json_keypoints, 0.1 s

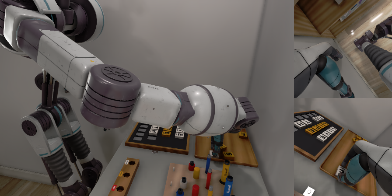R 718 -65 864, -10 -1 -99, -5 100 -1, 13, tips 21 34 153, 23 82 155, 9 55 93. L 61 233 768, -77 10 -63, -63 -2 78, 119, tips 21 14 152, 30 -130 154, 6 -130 154. Base. Camera 603 -848 1374, -20 91 -36, 98 22 1
{"right": {"points": [730.3, -63.1, 983.3, 718.7, -81.4, 864.1, 717.0, -48.3, 863.8], "thumb": [21.3, 34.5, 153.0], "index": [23.1, 81.5, 154.6], "middle": [8.7, 54.6, 92.9]}, "left": {"points": [154.2, 220.6, 842.8, 17.6, 231.7, 821.7, 105.2, 234.0, 713.8], "thumb": [21.4, 13.5, 151.9], "index": [29.9, -129.6, 153.6], "middle": [5.8, -130.1, 154.5]}, "base": [0.0, 0.0, 0.000]}

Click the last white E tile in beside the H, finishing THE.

{"right": {"points": [730.7, -63.0, 977.2, 719.1, -81.2, 858.0, 717.5, -48.2, 857.7], "thumb": [22.0, 34.0, 153.0], "index": [22.6, 81.1, 154.6], "middle": [8.6, 54.7, 92.5]}, "left": {"points": [154.3, 220.7, 842.7, 17.7, 231.7, 821.7, 105.3, 234.0, 713.7], "thumb": [21.3, 13.5, 151.9]}}
